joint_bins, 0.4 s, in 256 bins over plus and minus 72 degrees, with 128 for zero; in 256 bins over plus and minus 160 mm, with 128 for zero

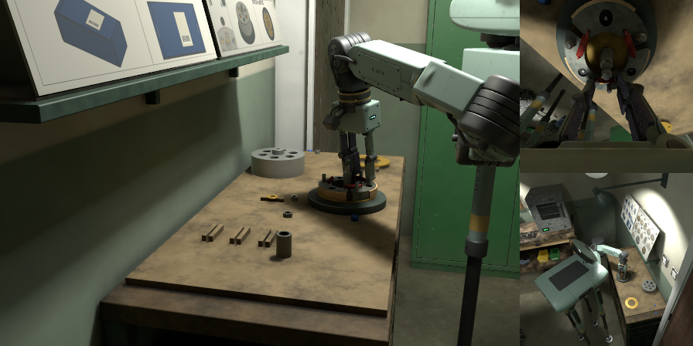R joints -59 104 61 136 49 96 -107, 461 -84 935, -16 -6 -98, 37 -93 0, 37. Torso joints 583. Camera 995 932 1244, -28 -92 -27, -95 30 -1

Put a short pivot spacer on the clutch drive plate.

128 128 128 127 128 129 130 109 128
